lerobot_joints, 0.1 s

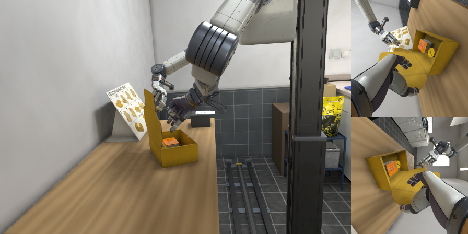R joints 53 40 -80 69 -51 59 30, 544 -138 987, 42 49 -76, -74 67 3, 68, tips 15 5 124, 24 88 126, 6 88 125, -10 40 66, -21 39 59. L joints 33 55 -95 123 -32 -44 33, 384 132 981, 65 15 -75, -30 95 -6, 68, tips 15 -5 124, 24 -88 125, 6 -88 125, -10 -41 66, -21 -39 60. Torso joints 937. Base. Camera 109 1154 1275, 24 -94 -24, -97 -23 -7
{"right_j1.pos": 53.1, "right_j2.pos": 40.2, "right_j3.pos": -80.4, "right_j4.pos": 69.1, "right_j5.pos": -51.3, "right_j6.pos": 58.6, "right_j7.pos": 29.5, "right_grip.pos": 70, "right_thumb_x.pos": 15.2, "right_thumb_y.pos": 5.1, "right_thumb_z.pos": 124.3, "right_index_x.pos": 23.7, "right_index_y.pos": 87.8, "right_index_z.pos": 125.5, "right_middle_x.pos": 6.3, "right_middle_y.pos": 87.7, "right_middle_z.pos": 125.2, "right_ring_x.pos": -9.9, "right_ring_y.pos": 40.1, "right_ring_z.pos": 66.1, "right_little_x.pos": -21.5, "right_little_y.pos": 39.0, "right_little_z.pos": 59.3, "left_j1.pos": 32.8, "left_j2.pos": 55.4, "left_j3.pos": -95.0, "left_j4.pos": 122.9, "left_j5.pos": -31.7, "left_j6.pos": -44.3, "left_j7.pos": 33.0, "left_grip.pos": 71, "left_thumb_x.pos": 14.9, "left_thumb_y.pos": -5.4, "left_thumb_z.pos": 124.2, "left_index_x.pos": 24.2, "left_index_y.pos": -88.0, "left_index_z.pos": 125.2, "left_middle_x.pos": 6.4, "left_middle_y.pos": -88.1, "left_middle_z.pos": 124.8, "left_ring_x.pos": -10.2, "left_ring_y.pos": -40.5, "left_ring_z.pos": 65.8, "left_little_x.pos": -21.1, "left_little_y.pos": -39.3, "left_little_z.pos": 59.7, "t1.pos": 937.0, "forward.pos": 0.0, "left.pos": 0.0, "turn_left.pos": 0.0}

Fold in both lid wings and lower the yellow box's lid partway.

{"right_j1.pos": 52.7, "right_j2.pos": 38.1, "right_j3.pos": -79.2, "right_j4.pos": 65.9, "right_j5.pos": -50.9, "right_j6.pos": 60.2, "right_j7.pos": 24.5, "right_grip.pos": 71, "right_thumb_x.pos": 15.3, "right_thumb_y.pos": 5.1, "right_thumb_z.pos": 124.3, "right_index_x.pos": 23.6, "right_index_y.pos": 88.0, "right_index_z.pos": 125.5, "right_middle_x.pos": 6.2, "right_middle_y.pos": 87.9, "right_middle_z.pos": 125.2, "right_ring_x.pos": -10.0, "right_ring_y.pos": 40.3, "right_ring_z.pos": 65.7, "right_little_x.pos": -21.0, "right_little_y.pos": 38.5, "right_little_z.pos": 59.1, "left_j1.pos": 36.6, "left_j2.pos": 58.2, "left_j3.pos": -96.9, "left_j4.pos": 122.4, "left_j5.pos": -30.2, "left_j6.pos": -37.4, "left_j7.pos": 27.8, "left_grip.pos": 70, "left_thumb_x.pos": 14.9, "left_thumb_y.pos": -5.0, "left_thumb_z.pos": 124.2, "left_index_x.pos": 24.2, "left_index_y.pos": -87.4, "left_index_z.pos": 125.2, "left_middle_x.pos": 6.4, "left_middle_y.pos": -87.5, "left_middle_z.pos": 124.9, "left_ring_x.pos": -10.3, "left_ring_y.pos": -40.5, "left_ring_z.pos": 65.7, "left_little_x.pos": -20.8, "left_little_y.pos": -39.3, "left_little_z.pos": 59.9, "t1.pos": 937.0, "forward.pos": -0.1, "left.pos": 0.2, "turn_left.pos": 0.0}
